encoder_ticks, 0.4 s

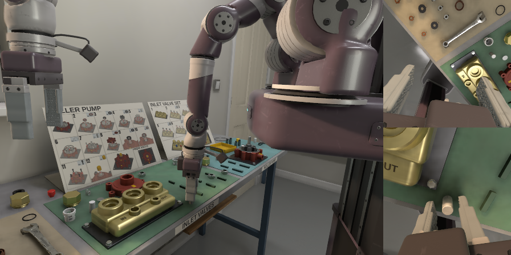R joints -24 27 83 67 -1 3 17, 302 -83 33, 1 0 -100, 14 -99 0, 34. L joints 6 40 3 94 0 43 15, 506 238 285, 0 0 -100, 36 -93 0, 94. Torso joints 888. Base. Camera 138 557 378, 26 -95 -20, -96 -27 5
1777,2350,2991,2810,2034,2084,2244,34,2118,2502,2084,3112,2047,2542,2220,94,888,0,0,2048

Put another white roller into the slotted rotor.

1777,2350,2990,2810,2035,2085,2243,0,2118,2502,2084,3112,2047,2542,2220,94,888,0,0,2048
